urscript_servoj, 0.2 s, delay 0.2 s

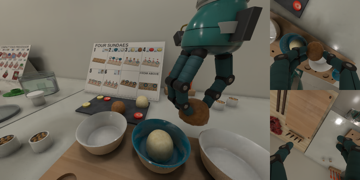R joints 62 135 -38 114 -62 89 70, 272 -503 346, 20 -17 -97, -47 85 -25, 112, tips 0 -65 145, 12 64 147, -12 63 147. L joints 105 30 -82 97 -79 81 27, 385 -43 130, -1 -1 -100, 50 -87 0, 37, tips 0 27 145, 12 -27 147, -12 -26 146. Torso joints 487. Base. Head 16 22. Camera 198 25 221, 89 25 -37, 27 -96 0
servoj([1.0824, 2.3528, -0.6616, 1.9883, -1.0812, 1.5607, 1.2286]) # right
rq_move(28) # right
set_thumb([0.000, -0.065, 0.145]) # right
set_index([0.012, 0.064, 0.147]) # right
set_middle([-0.012, 0.063, 0.147]) # right
servoj([1.8352, 0.5291, -1.4319, 1.6897, -1.3814, 1.4178, 0.4674]) # left
rq_move(181) # left
set_thumb([0.000, 0.027, 0.145]) # left
set_index([0.012, -0.027, 0.147]) # left
set_middle([-0.012, -0.026, 0.146]) # left
set_torso([0.487])
set_base([0.000, 0.000, 0.0000])
set_head([0.2736, 0.3841])

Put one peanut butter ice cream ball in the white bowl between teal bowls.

servoj([1.0814, 2.3514, -0.6582, 1.9888, -1.0811, 1.5619, 1.2313]) # right
rq_move(27) # right
set_middle([-0.012, 0.064, 0.147]) # right
servoj([1.8519, 0.3518, -1.4437, 1.6482, -1.4100, 1.3816, 0.6021]) # left
rq_move(211) # left
set_thumb([0.000, 0.019, 0.143]) # left
set_index([0.012, -0.021, 0.145]) # left
set_middle([-0.012, -0.020, 0.145]) # left
